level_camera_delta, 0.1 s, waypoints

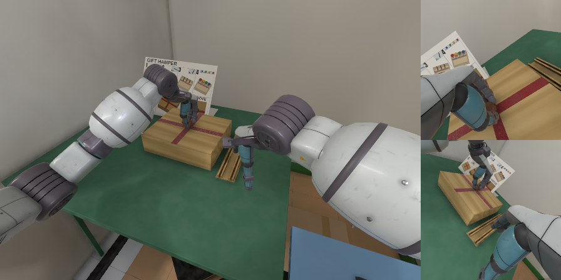R 102 411 430, 0 100 5, -8 -5 100, 119, tips 21 -14 152, 30 128 154, 6 130 155. L -83 459 739, 3 100 2, -41 3 -91, 19, tips 22 -39 153, 30 -77 154, 6 -81 154. Base. Camera 1376, 1 60 80, 100 -1 0

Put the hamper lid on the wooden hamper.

R500500501500501500500t500500501i500502500m500500500 L500502500500500500484t500494498i499505499m500503500 B500500500
